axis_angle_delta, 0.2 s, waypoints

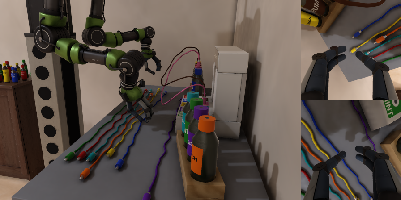R 345 -217 63, 40 14 -91, 83 -47 29, 22, tips 0 -20 146, 12 19 147, -12 19 147. L 324 387 147, 45 14 -88, -66 -61 -44, 23, tips 0 20 145, 12 -19 146, -12 -19 146. Base. Camera 483 -1061 396, -13 95 -29, 99 13 0

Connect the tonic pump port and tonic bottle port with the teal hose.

right position: -3.1 -6.8 -0.8; rotation: -0.68 0.48 0.56 10.7; gripper: 2.2; thumb: 0.0 0.0 0.0; index: 0.0 0.0 0.0; middle: 0.0 0.1 0.0
left position: -1.4 0.0 -2.7; rotation: 0.33 0.43 -0.84 13.1; thumb: 0.0 0.0 0.0; index: 0.0 0.0 0.0; middle: 0.0 0.0 0.0
base: 0.0 0.0 0.0
